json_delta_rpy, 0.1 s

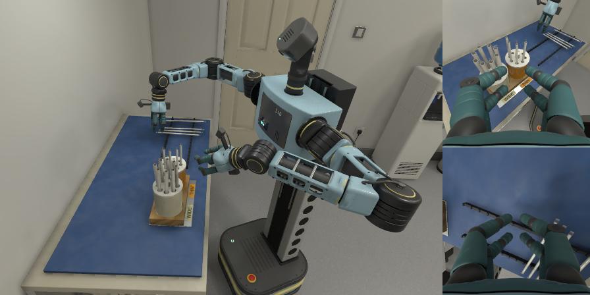R 479 -370 106, 13 20 -97, -5 -98 -20, 11, tips 19 -13 131, 19 14 131, -19 14 131, -19 -14 131. L 423 106 263, 38 -76 -53, -89 -45 0, 27, tips 19 21 131, 19 -22 131, -19 -22 131, -19 22 131. Base. Camera 668 728 795, -35 -73 -58, -92 39 7

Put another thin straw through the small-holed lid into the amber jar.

{"right": {"position": {"x": 1.5, "y": -15.3, "z": -9.1}, "rotation": {"roll": -2.7, "pitch": 3.7, "yaw": -3.4}}}
